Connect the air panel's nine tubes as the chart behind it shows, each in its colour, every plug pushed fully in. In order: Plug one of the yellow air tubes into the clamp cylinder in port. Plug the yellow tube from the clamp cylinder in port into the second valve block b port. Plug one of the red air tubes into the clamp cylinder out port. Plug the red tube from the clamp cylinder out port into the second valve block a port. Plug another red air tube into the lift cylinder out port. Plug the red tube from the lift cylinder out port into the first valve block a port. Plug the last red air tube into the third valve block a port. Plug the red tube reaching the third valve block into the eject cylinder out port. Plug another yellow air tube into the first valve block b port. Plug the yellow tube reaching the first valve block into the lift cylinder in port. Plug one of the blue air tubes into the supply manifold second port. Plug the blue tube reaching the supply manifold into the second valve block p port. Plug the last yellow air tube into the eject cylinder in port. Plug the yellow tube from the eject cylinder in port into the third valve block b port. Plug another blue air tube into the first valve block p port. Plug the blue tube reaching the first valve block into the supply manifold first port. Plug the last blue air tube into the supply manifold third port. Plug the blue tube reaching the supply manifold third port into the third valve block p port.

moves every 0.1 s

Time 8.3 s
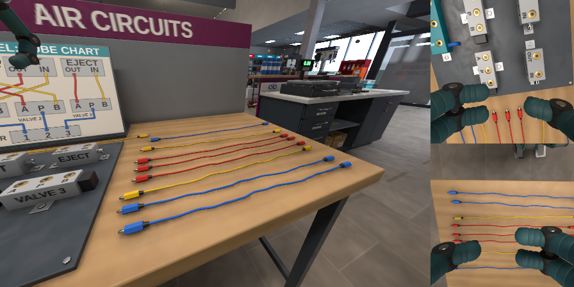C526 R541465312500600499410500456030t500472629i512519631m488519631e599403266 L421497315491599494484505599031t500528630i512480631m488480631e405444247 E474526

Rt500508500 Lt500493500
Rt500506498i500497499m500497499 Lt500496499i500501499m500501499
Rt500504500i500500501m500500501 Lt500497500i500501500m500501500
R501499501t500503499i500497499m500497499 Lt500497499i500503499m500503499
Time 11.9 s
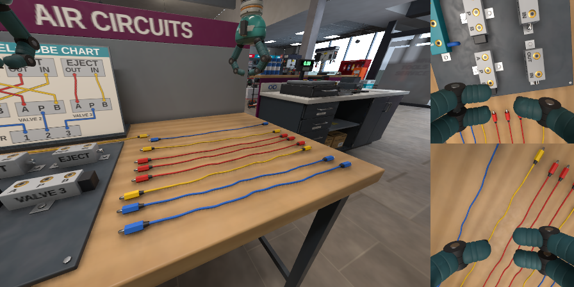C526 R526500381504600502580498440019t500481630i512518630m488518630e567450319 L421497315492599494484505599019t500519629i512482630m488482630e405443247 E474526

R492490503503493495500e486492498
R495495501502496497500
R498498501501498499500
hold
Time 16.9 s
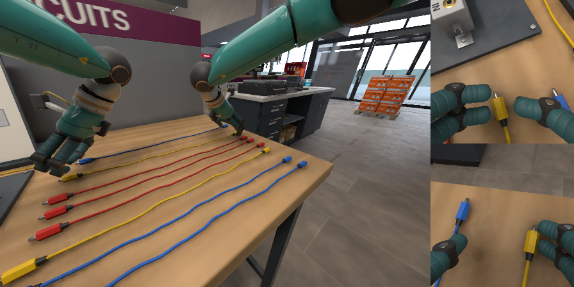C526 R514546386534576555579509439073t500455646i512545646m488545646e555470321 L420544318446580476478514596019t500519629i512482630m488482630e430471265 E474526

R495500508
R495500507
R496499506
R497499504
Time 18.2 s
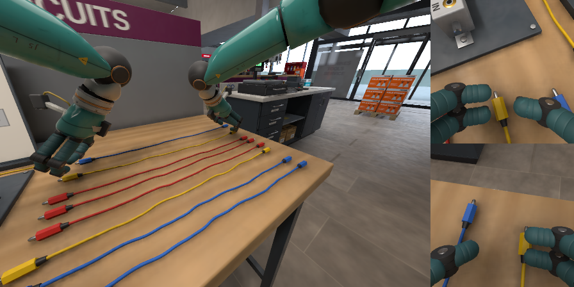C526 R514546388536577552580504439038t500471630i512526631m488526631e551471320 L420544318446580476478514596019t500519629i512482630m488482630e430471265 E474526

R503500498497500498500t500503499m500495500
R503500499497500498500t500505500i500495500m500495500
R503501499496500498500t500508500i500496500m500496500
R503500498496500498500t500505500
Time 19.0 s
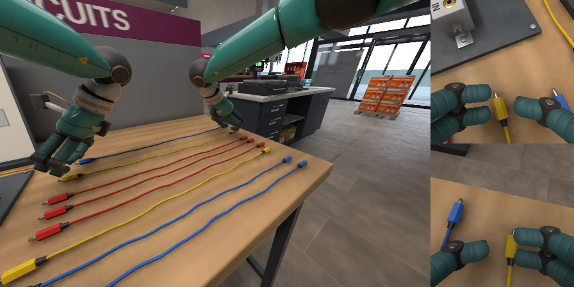C526 R516546387541580544579493440021t500479629i512518630m488518630e549472320 L420544318446580476478514596019t500519629i512482630m488482630e430471265 E474526

R503500498497500498500t500501500i500499500m500499500
R503500499497500498500t500505499i500497499m500497499
R503500499497500498500t500500501i500502501m500502501
R503501499497500498500
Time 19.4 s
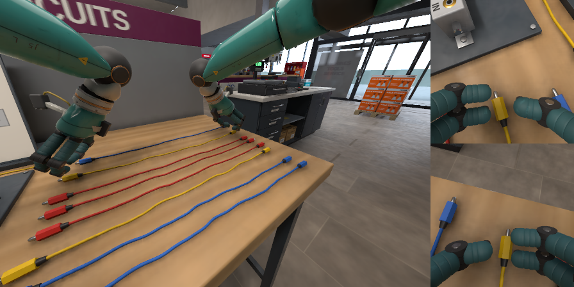C526 R518546386543581541579488440017t500482629i512516630m488516630e548472320 L420544318446580476478514596019t500519629i512482630m488482630e430471265 E474526

R503500499498500498500
R502500499499500499500
hold
hold
R500503500500495500500 L501503500
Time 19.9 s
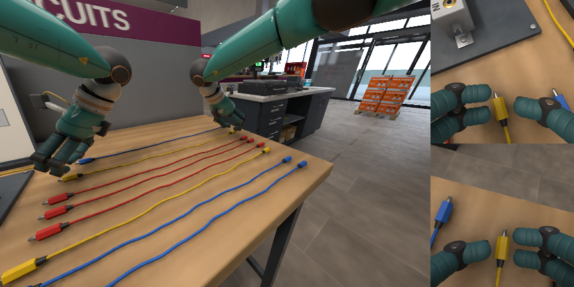C526 R518546386544581540579486440019t500481629i512517630m488517630e548472320 L420544318446580476478514596019t500519629i512482630m488482630e430471265 E474526

R499505499500490500500 L503506499
R500506499500490500500 L504507499
R500506499500493500500 L503506500
R500506500 L501506500
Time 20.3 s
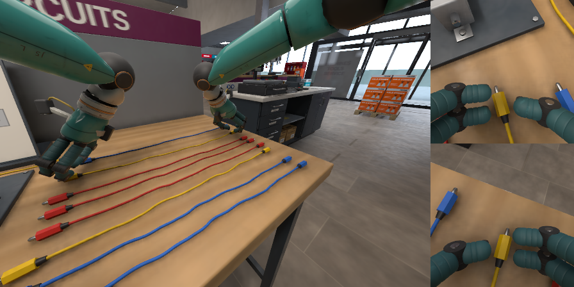C526 R518548385539580545586486450019t500481629i512517630m488517631e553472320 L422546318446580476478514596019t500519629i512482630m488482630e431472265 E474526

R499506500 L500507500
R499506500 L500508500
R500506500 L501507500
L500504500
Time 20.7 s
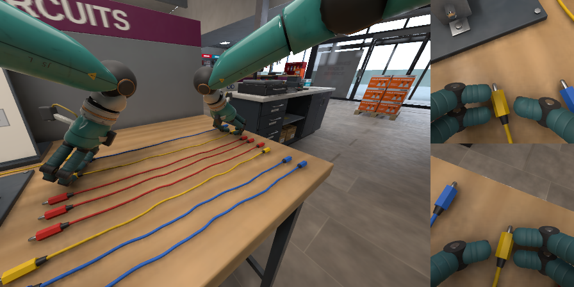C526 R518551385538580545586486451019t500481629i512517630m488517630e552473320 L422549318446580475478514596019t500519629i512482630m488482630e433475266 E474526

hold
Rm500501501
hold
hold
L500501500
Rm500501502 L500502500
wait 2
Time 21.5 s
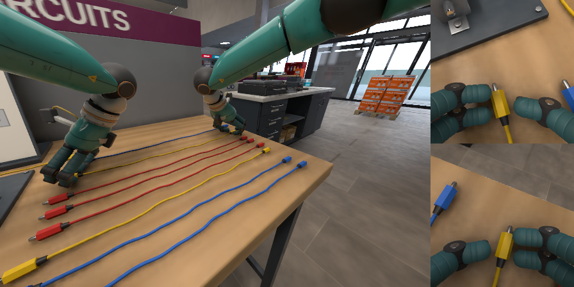C526 R518551386538581545586486452019t500481629i512517630m488517630e552473320 L422550318446580476478514596019t500519629i512482630m488482630e432475266 E474526

R500502499t500505500i500495500m500496501 L501501501t500494500i500505500m500504501
hold
Ri500495500m500495500 Li500505500
Rt500503500i500495500m500495500 L501502501t500497500i500505500m500505500
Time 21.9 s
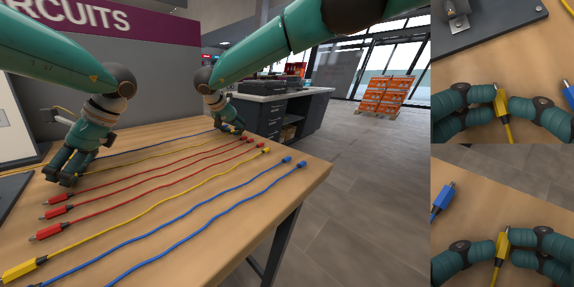C526 R518551385538580545586486451011t500486629i512513630m488515630e552473320 L422550318446580475478514596010t500513629i512487630m488485630e433475266 E474526

Rt500503500i500495500m500495500 Lt500498500i500505500m500505500
Rt500503500i500495500 L500503501t500497500i500505500
Rt500503500i500495500m500496501 Lt500497500i500505500m500504500
Rt500499500i500498500m500500501 L500502501t500501500i500505500m500502501
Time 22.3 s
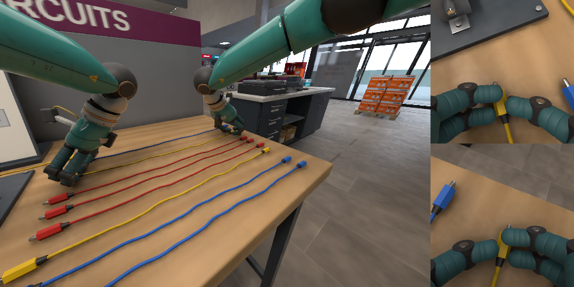C526 R518551385538581545586486451004t500488630i512507631m488513630e552473320 L422550318446580476478514596004t500511630i512493630m488487630e433475266 E474526

Rt500505496i500496497m500495498 Lt500498498i500501499m500502499
R499501501t500511492i500492494m500490495 L500501501t500491494i500504497m500507497
R499499501t500515489i500489492m500486492 L500499501t500486490i500509493m500512494
R499495501499500500500i500493496 L500497501t500485489i500510493m500514492
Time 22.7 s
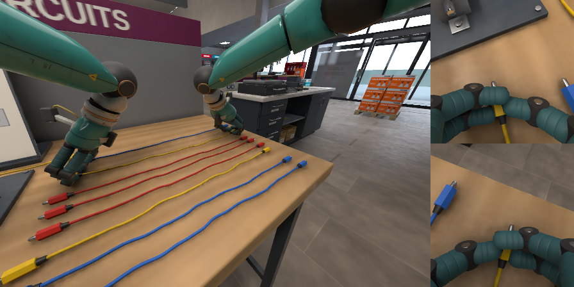C526 R518550385538581545586486452000t500491628i512500626m488513630e552473320 L422549318446580476478514596000t500509628i512499626m488487630e432475266 E474526

R498488500497500502500t500513492i500495498m500485493 L499493501t500486491i500506498m500516492
R498483499494499505500t500509495i500498500m500487494 L500489500501500498500t500491495i500503500m500513494
R497480497488499509500t500505497i500500501m500490496 L502487500502501494500t500494497i500500501m500510496
R495479495482499513500t500505497i500501501 L502486501503501490500t500495497m500510495
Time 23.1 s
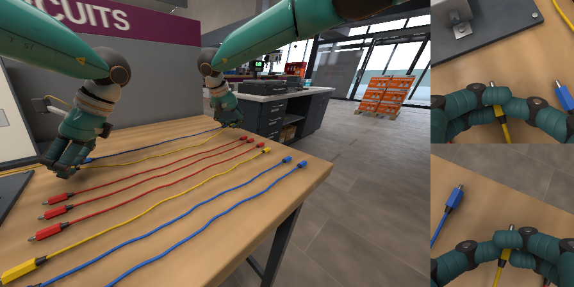C526 R516543384529590533588488454000t500491629i512500627m488513631e555469321 L422545318451584478479513597000t500509629i512500628m488487631e429471265 E474526

R492477494480499516500 L503485503505500486500
R489477492480500518500 L505484504507500483500
R482478488483502517500t500507495i500499499m500489494 L505483504508501482500
R473479484487504516500t500509494i500497498m500488493 L504482504507501482500
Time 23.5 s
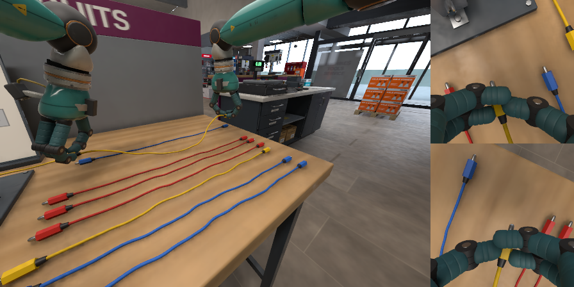C526 R509533379505600508589499455000t500491629i512500627m488513631e558466321 L425538320473596488483508598000t500509629i512499628m488487631e417464259 E474526

R465479480491507514500m500487493 L501483504507500482500
R462479478494509513500 L497482505509499483500
R459480476495509513500t500507497i500499500m500489495 L489479507510496485500
R460480476495510513500 L482477508510493487500
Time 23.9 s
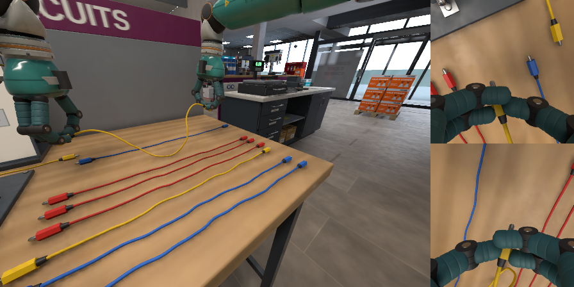C526 R494524370488599499583510445000t500491629i512500627m488513631e557463321 L424530322494600499481500598000t500509629i512499628m488487631e406461252 E474526

R460480476495510513500 L478476509511492489500
R459480477495509513500m500489494 L475475510512491489500
R459480476495509513500 L474475510512491489500
R459480476495509513500e498495500 L474476510512491489500
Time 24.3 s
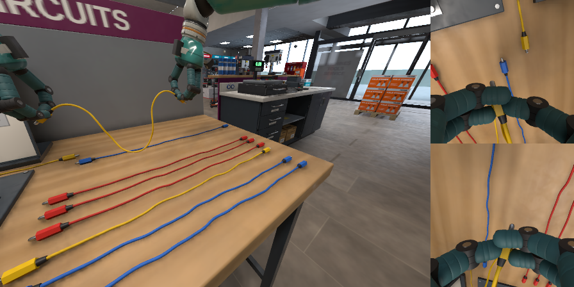C526 R473514358466594495569521431000t500491630i512500628m488513631e556462321 L412518328512597519466486593000t500509629i512499628m488487631e397459243 E474526

R459480476495510513500e498495499 L475475510512491489500
R460481476495510513500 L475476509511490490500
R460480476495509514500 L475475510511490490500
R459480476495509514500 L475476510512491489500
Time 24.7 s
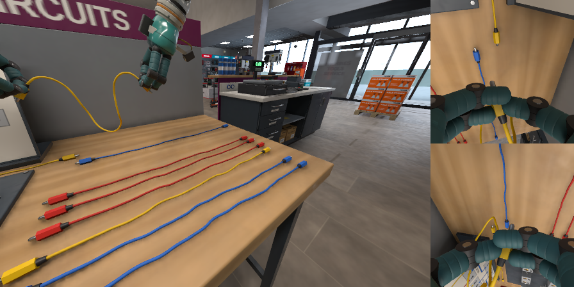C526 R455505347448585494553528420000t500491630i512500628m488513631e555460321 L402507333523590537450478584000t500509629i512499628m488487631e392459236 E474526

R459480476495509513500t500507495i500498499m500488493 L475476510512491489500
R459480476495509513500i500499499m500489493 L474476510512491490500
R460480477496510513500 L475477510512491490500
R462482477496509513500t500506496m500489494 L478479509511491490500t500495497m500510494
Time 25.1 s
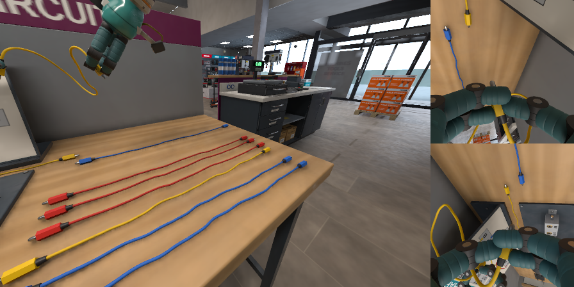C526 R439496338434575497538530412000t500491630i512500628m488513631e550460320 L392498337530579554437473573000t500509629i512499628m488487631e389460232 E474526

R470486482497507510500 L482482507508493492500
R480491488498505507500t500507495i500498499m500488493 L488488505506496495500
R490494494t500509494i500497498m500487492 L494495503503498497500t500493496i500501499m500512493
R497498498499500501500t500511492i500496497m500485491 L498499501501499499500t500491494i500503498m500513492
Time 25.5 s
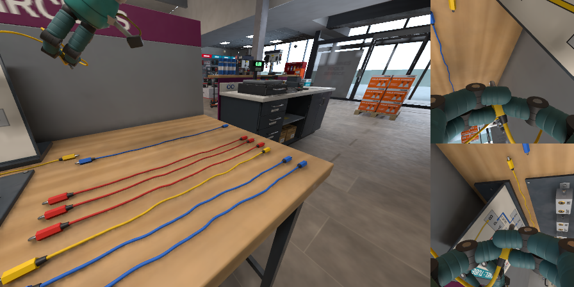C526 R429491332426567500528530409000t500491630i512500628m488512631e546459319 L387492339532571563430473566000t500509629i512499628m488487631e388461231 E474526

Rt500507495i500498499m500488493 Lm500514492
Rt500506496i500499500m500489494 Lt500494496i500501499m500511493
Lt500495497i500499500m500511494
Ri500499499
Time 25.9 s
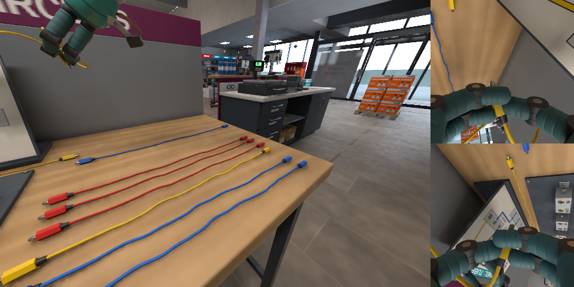C526 R429491332426567499528530409000t500491630i512500628m488512631e546459319 L387492339532571563430473566000t500509629i512499627m488487631e388461231 E474526

Rt500508495i500498498m500487493
Rt500511493i500496497m500485491 Lt500493495i500502498m500513492 B499501504
Rt500509494i500497498m500487492 Lt500491494i500504498m500514491 B495505515
Rt500506496i500499499m500489493 Li500503498 B489511531
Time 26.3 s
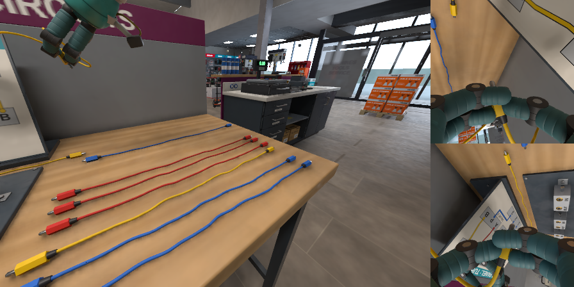C526 R430492332426567499528530409000t500491630i512500628m488512631e548459319 L387492340532571563430473566000t500509629i512500627m488487631e388461232 E474526

Lt500494497i500502500m500512493 B484517547
R498499496 Li500501500 B480521558
B477522565
Lt500493496i500502499m500513492 B476523567
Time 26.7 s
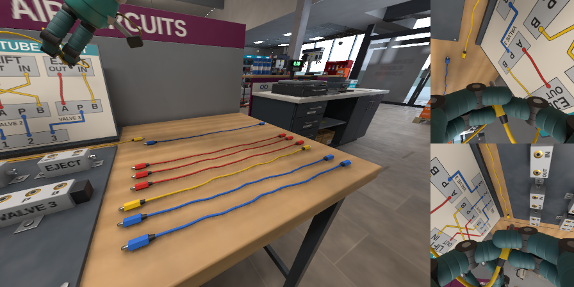C526 R429492332426567499528530409000t500491630i512500628m488512631e550459320 L387492339532571563430473566000t500509629i512500628m488487631e390461236 E474526

Lt500491495i500503498m500514491 B477522565
Lt500490494i500504497m500515491 B479520558
B483516549
B488512535
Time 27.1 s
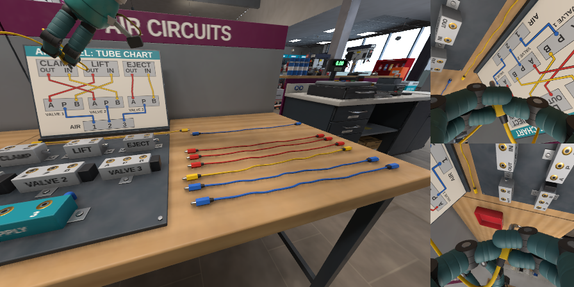C526 R429492332426567499528530409000t500491630i512500628m488512631e547459320 L387492339532570564430473566000t500509630i512500627m488487631e388461231 E474526

R502500502500500501500 L502500502t500493496i500501499m500513492 B494506519
Lt500494497i500501500m500512493
hold
Lt500492496i500502499m500513492
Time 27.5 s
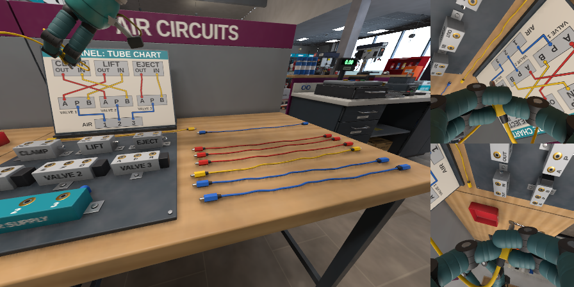C526 R430492332425567499528530409000t500491630i512500628m488512631e547459319 L387492339532571563430473566000t500509630i512500628m488487631e388461231 E474526

Lt500490494i500503497m500515491
Lt500489494i500504497
hold
Lt500491495i500503498
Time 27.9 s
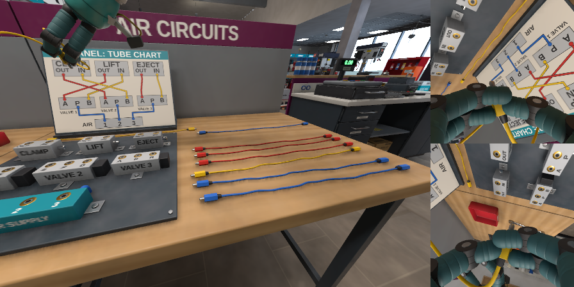C526 R430492332425567499528530409000t500491630i512500628m488512631e547459319 L387492339532571563430473566000t500509630i512500628m488487631e388461231 E474526

Lt500494497i500501500m500513493
Li500501499
Lt500492495i500502498m500514491
R500504500 L500504500t500490494i500504497m500515490
R499512500 L501512501t500491495i500503498
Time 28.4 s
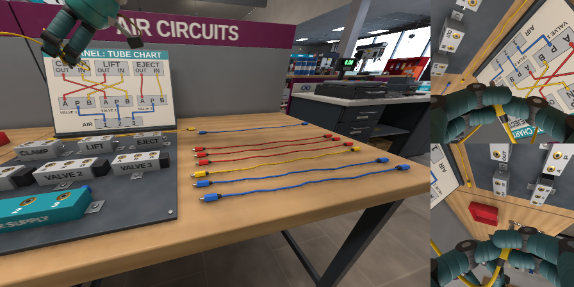C526 R430492332425567499528530409000t500491630i512500628m488512631e547460319 L387492339532571563430473566000t500509630i512500628m488487631e388462231 E474526

R499522500 L503523502t500494496i500501499m500513492
R499529500 L503534502
R499527500 L504541502
R499518500 L504543503500500501500
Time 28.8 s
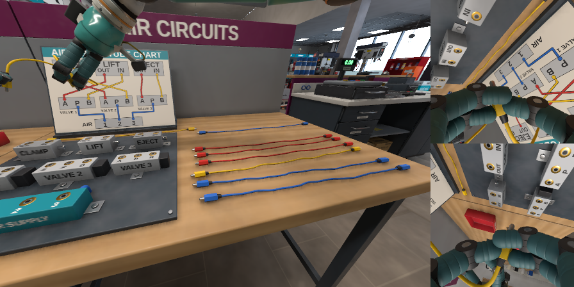C526 R429503332425567499528530409000t500491630i512500628m488512631e546465319 L388506340532571563430473566000t500509630i512500628m488488631e387468230 E474526

R499508500 L504543503t500493496i500502499
L504542502t500491495i500503498m500514491
L503538502
L502532501t500494497i500501499m500512492
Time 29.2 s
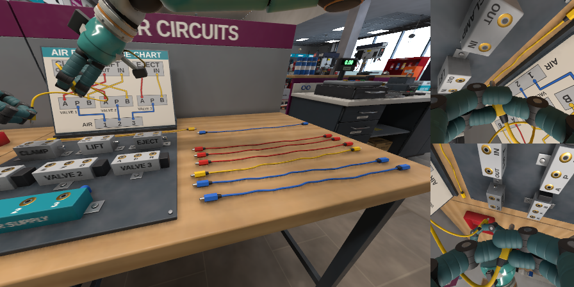C526 R429505332425566499528530409000t500491630i512500628m488512631e546466319 L390524341531571563430472566000t500509630i512500628m488488631e389477231 E474526

L501524500
L500516500
L500508500
Lt500492495i500502498m500514491
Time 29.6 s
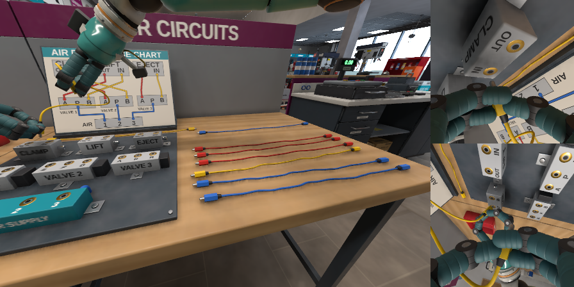C526 R429505332425567499528530409000t500491630i512500628m488512631e546466319 L390532341531571563430472566000t500509630i512500628m488488631e390482232 E474526

L500501500t500490494i500504497m500515490
Li500503498
Lt500494496i500501499m500512492
L501500501
L503501503501500501500
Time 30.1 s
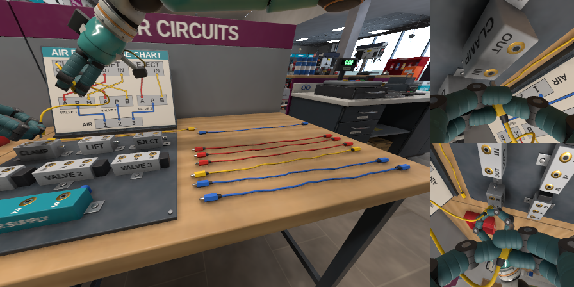C526 R429505332425567499528530409000t500491630i512500628m488512631e546466319 L390532341531571563430472566000t500509630i512500628m488488631e390482232 E474526

L503502505
L503503505
L503502504500500501500
hold
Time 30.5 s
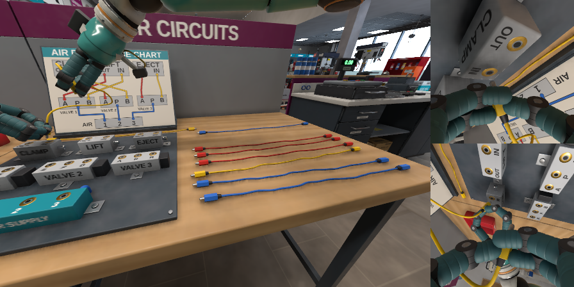C526 R429505332425567499528530409000t500491630i512500628m488512631e546466319 L392533343530571564431471566000t500509630i512500628m488488631e391482234 E474526

hold
hold
hold
L499504500
L499507500501500499500
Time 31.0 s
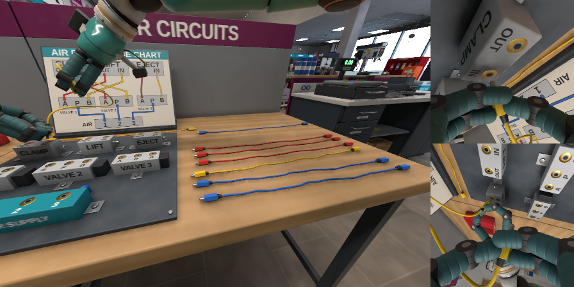C526 R429505332425567499528530409000t500491630i512500628m488512631e546466319 L391534343530571564431470566000t500509630i512500628m488488631e391482234 E474526

Rt500506497m500488492 L500508500
L500506500
L499504499
Rt500508496i500498499m500487492 L498504497t500492495i500502498m500514491
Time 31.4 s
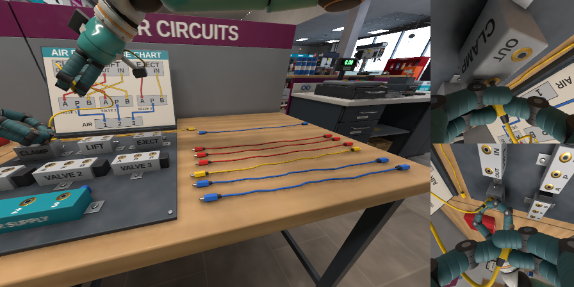C526 R429505332425566499528530409000t500490630i512500628m488512631e546466319 L392536343531570565430470565000t500510630i512500628m488488631e392484234 E474526

Rt500509495i500497498m500486491 L498504496t500490494i500503497m500515490
Rt500510494i500496497m500485490 L497504495t500488493i500505497m500516490
Rt500509495i500496498m500485491 L496504494t500486492i500506496m500517489
Rt500506497i500499500m500487493 L496505493t500485490i500507495m500518487
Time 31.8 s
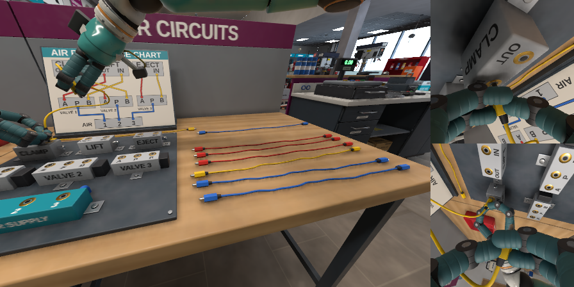C526 R429505332425566499528530409000t500491630i512499628m488512631e546466319 L391536342531569565430470565000t500509630i512501628m488488631e391484232 E474526

Ri500499499 L496506494497500501500t500484490m500519487
R500500500501500499500t500508496i500498499m500487492 L496507494495500502500
Rt500507496i500499499 L497509495493500504500t500484489
R499499500500500500500m500488492 L497511496490500505500
